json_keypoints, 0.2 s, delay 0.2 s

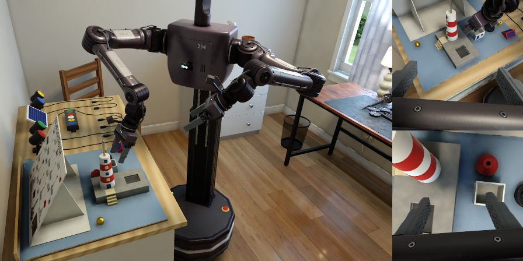R 494 -186 127, 36 -25 -90, -57 -82 0, 76. L 490 130 365, 17 -76 -63, -98 -19 -4, 110. Base. Camera 1403 462 879, -82 -28 -50, -35 94 5
{"right": {"points": [450.7, -156.6, 234.7, 521.2, -147.0, 126.8, 466.6, -225.8, 126.7]}, "left": {"points": [469.9, 220.5, 440.6, 426.7, 117.7, 361.9, 554.2, 142.0, 367.4]}, "base": [0.0, 0.0, 0.000]}

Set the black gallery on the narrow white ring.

{"right": {"points": [388.5, -238.0, 218.9, 454.5, -216.2, 109.9, 412.8, -302.5, 109.6]}, "left": {"points": [470.5, 219.1, 440.3, 427.3, 116.5, 361.4, 554.8, 140.8, 366.9]}, "base": [0.0, 0.1, 0.000]}
